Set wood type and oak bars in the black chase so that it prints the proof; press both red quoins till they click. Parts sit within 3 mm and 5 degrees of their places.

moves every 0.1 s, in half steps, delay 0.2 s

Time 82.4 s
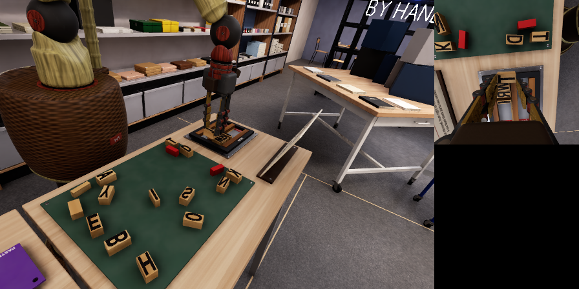C532 R507584413499600499420499560041e435440428

R560514568501496497500
R545516550
R521512524502498499500
R504502507
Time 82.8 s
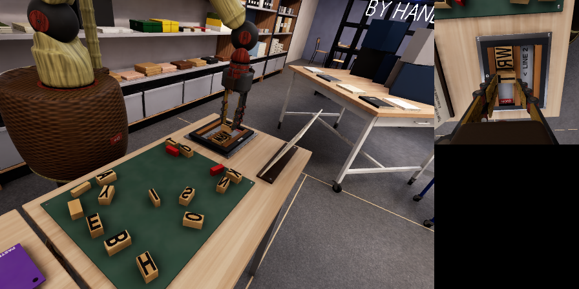C532 R520586427499600499418500558041e442444434

hold
R496496498502500499500
hold
hold
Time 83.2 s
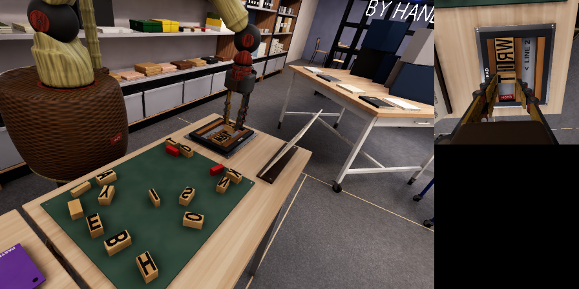C532 R521588429500600500418500557041e444446435

hold
hold
R496496498
R497494495
hold
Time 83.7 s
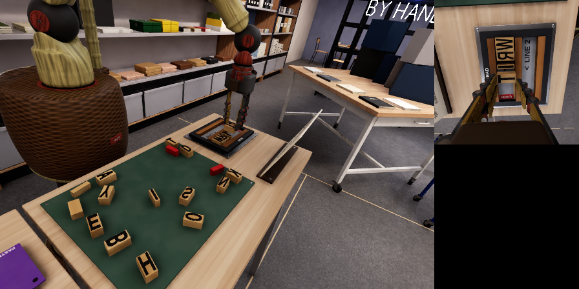C532 R522588429500600500418500557041e445447435

hold
hold
R497498499
R497502499
R497506499
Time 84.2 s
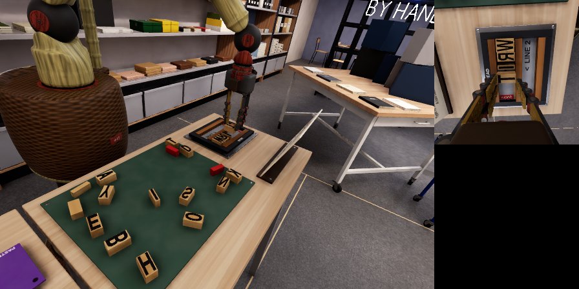C532 R522587428500600500418500557041e444446435

R497508499
R497508499
R497508499
R496508498
